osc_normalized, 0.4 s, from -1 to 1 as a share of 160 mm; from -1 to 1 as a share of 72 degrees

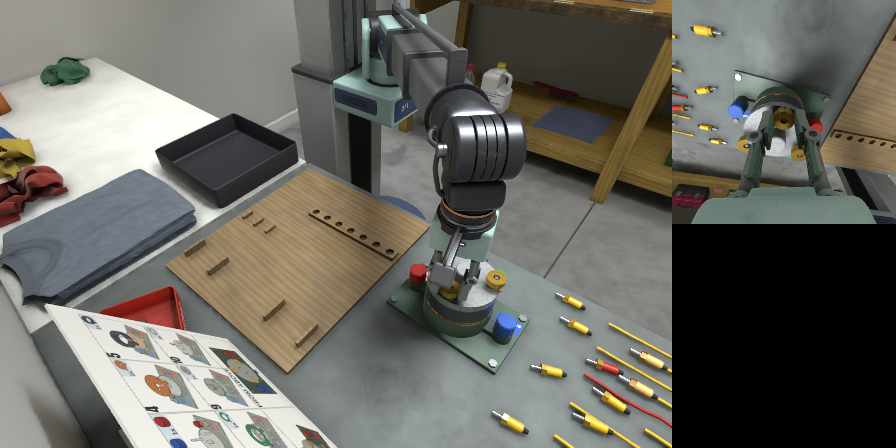R 620 -620 123, 0 0 -100, -96 -30 0, 27. Camera 762 -977 581, -53 51 -68, 73 68 -6

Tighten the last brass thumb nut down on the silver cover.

[0.000, 0.000, 0.000, 0.000, 0.000, -0.655, 0.62]
